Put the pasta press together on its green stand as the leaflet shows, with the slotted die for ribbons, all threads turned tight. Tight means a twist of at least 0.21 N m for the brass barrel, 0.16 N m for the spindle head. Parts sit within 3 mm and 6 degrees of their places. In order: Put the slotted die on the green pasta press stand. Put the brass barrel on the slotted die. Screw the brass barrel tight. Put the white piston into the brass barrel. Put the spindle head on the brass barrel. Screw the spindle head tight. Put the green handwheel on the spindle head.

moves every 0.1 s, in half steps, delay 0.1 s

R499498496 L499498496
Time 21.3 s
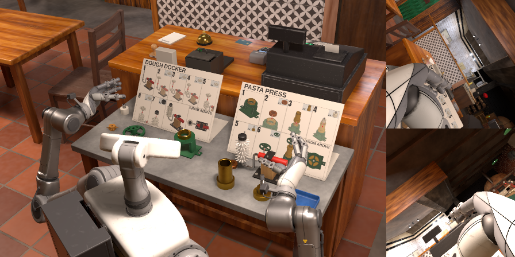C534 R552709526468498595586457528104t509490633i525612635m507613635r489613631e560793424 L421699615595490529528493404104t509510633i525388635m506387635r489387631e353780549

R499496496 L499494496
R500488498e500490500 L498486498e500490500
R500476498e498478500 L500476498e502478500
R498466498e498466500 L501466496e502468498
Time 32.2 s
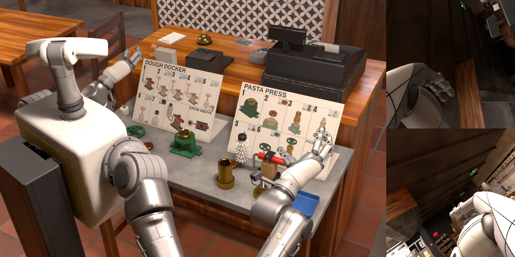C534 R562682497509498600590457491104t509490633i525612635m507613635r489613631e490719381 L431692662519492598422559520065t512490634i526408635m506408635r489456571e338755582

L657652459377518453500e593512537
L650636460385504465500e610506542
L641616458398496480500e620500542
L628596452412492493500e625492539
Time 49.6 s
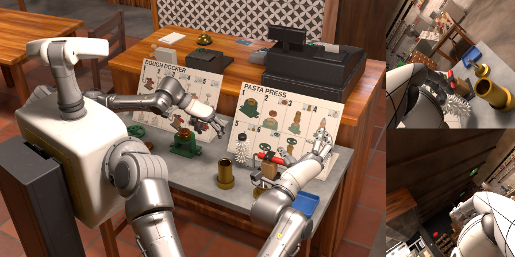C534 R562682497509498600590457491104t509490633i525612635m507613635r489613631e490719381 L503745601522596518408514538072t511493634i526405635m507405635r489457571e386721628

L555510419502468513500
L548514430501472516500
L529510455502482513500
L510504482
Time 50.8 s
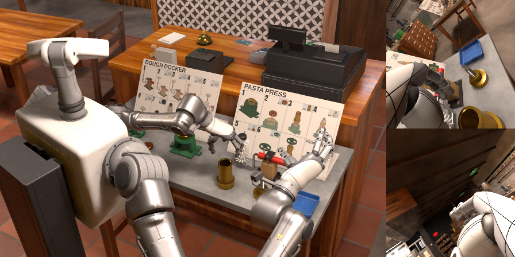C534 R562682497509498600590457491104t509490633i525612635m507613635r489613631e490719381 L514756584504599514401502515072t511493634i526405635m507405635r489457571e410731614

L499556504483500505500
L500544502489500502500t500498500i500503500m500502500
L498534500492500500500t500496500i500502500
L496530499494500501500t501489500i499506501m500505500r500500498
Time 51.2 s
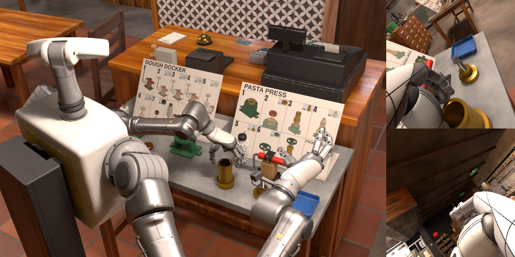C534 R562682497509498600590457491104t509490633i525612635m507613635r489613631e490719381 L514768585500600502401500514070t512492634i526406635m507406635r489457571e407736612

L498518502t500499500i500501500m500501500r500500501
Lm500501500r500500501
Lr500500501
hold
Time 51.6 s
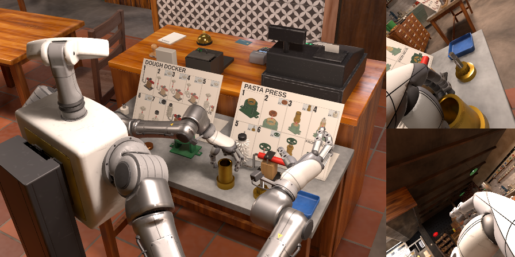C534 R562682497509498600590457491104t509490633i525612635m507613635r489613631e490719381 L514771585500600500401500514065t512489634i526408635m507408635r489457572e406737611

hold
hold
L496496501
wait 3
L496498499500502500500t501496500i500504500m500504500
Lt501493500i500508500m500507500
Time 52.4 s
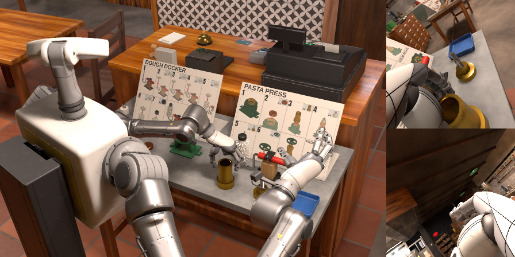C534 R562682497509498600590457491104t509490633i525612635m507613635r489613631e490719381 L514771585500600500401500514066t512491634i526408635m507408635r489457571e406737611

Lt502490500i500510500m500510500
L498498502498498500500t502489500i500511500m500511500
Lt502490500i500505500m500505500
L498500500500500498500t500495499m500503499
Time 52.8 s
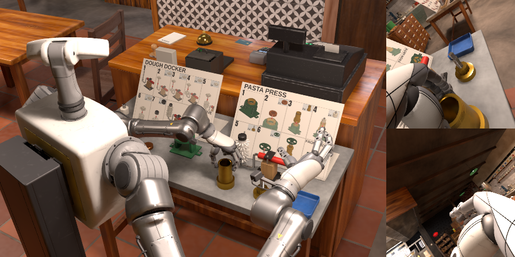C534 R562682497509498600590457491104t509490633i525612635m507613635r489613631e490719381 L514771585500600500401500515049t513483634i526418635m507417636r489457571e406737611

Lt501479495i499510498m500510496r500500497
L498498500500500500500t503463489i498517496m499518494
L498498500t504458487i498520495m499520493r500500497
Lt504458486i497522495m499522493r500500497
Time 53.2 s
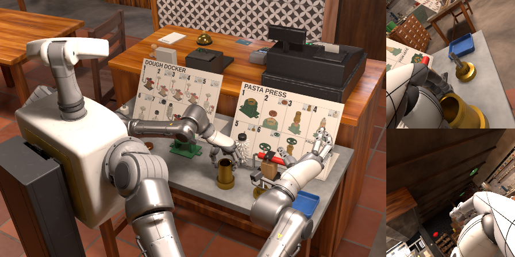C534 R562682497509498600590457491104t509490633i525612635m507613635r489613631e490719381 L514771585500600500401500515046t513481634i526419635m507418635r489456569e406737611

L496492499t504458486r500500497
L496482499t504458486r500500497
L495460503500492500500t504458486r500499497
L493434507500482498500t504458486r500499497
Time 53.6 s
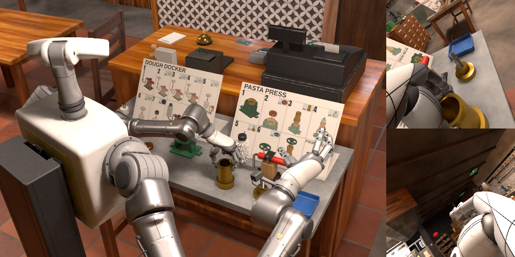C534 R562682497509498600590457491104t509490633i525612635m507613635r489613631e490719381 L514771585500600500401500515045t513481634i526419635m506419635r489456566e406737611

L487420514500472498500t504458486r500499497
L482424521500466500500t504458486r500499497
L478434530500464500500t504458486
L475442536502462500500t504458486r500499499
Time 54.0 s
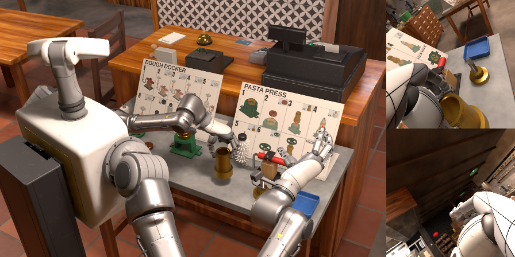C534 R562682497509498600590457491104t509490633i525612635m507613635r489613631e490719381 L512757588501600499400501496045t513481634i526419635m506419635r489455562e406735613

L472446541502462502500t504458486r500499499
L467450544500462500500t504458486
L464456546500460500500t504458486
L464462550502460500500t504458486
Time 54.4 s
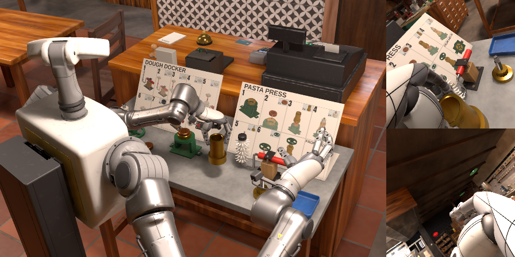C534 R562682497509498600590457491104t509490633i525612635m507613635r489613631e490719381 L507747596501600499405500469045t513481634i526419635m506419635r489454560e405735614

L463464552502462502500t504458486
L461468552500462502500t504458486
L461472553500462500500t504458486
L461476553502462500500t503458486
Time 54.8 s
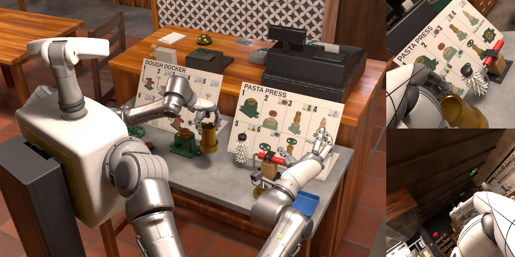C534 R562682497509498600590457491104t509490633i525612635m507613635r489613631e490719381 L499741607501600499417500444045t513481634i526419635m506419635r489454560e404734615

L461478555502460502500t503458486
L459480555502460502500t503458486
L459482555502462500500t503458486e488494510
L458486557500462500500t503458486e488494510
